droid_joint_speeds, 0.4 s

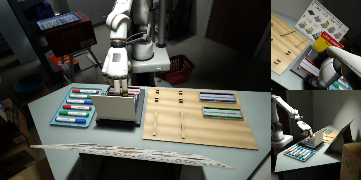R joints 17 -8 125 3 30 -24, 551 -113 55, 1 -1 -100, 99 -16 1, 51, tips 22 30 177, 33 103 178, 9 102 178, -14 61 80, -31 59 73. Torso joints 340. Base. Camera 1128 -48 593, -73 -2 -69, 4 100 -7

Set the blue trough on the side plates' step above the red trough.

[-0.14, -0.13, -0.18, -0.33, 0.33, 0.25, 0.57, 0.000, 0.000, 0.000, 0.000, 0.000, 0.000, 0.000, 0.000, 0.000, 0.000, -0.009, 0.021, 0.003, -0.008, 0.021, 0.000, 0.000, 0.000, 0.000]
